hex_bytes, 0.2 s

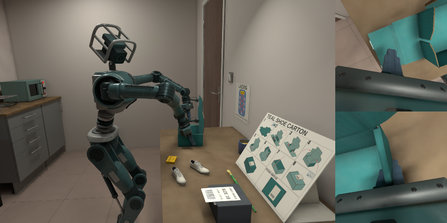R 148 484 1232, 41 91 -1, -4 1 -100, 9. L 155 410 1558, 13 98 -17, -55 -7 -83, 0. Base. Camera 507, -1 22 98, 100 3 0

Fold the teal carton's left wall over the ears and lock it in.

800800800800800800FFF74F6828527C3841506FD7800800800
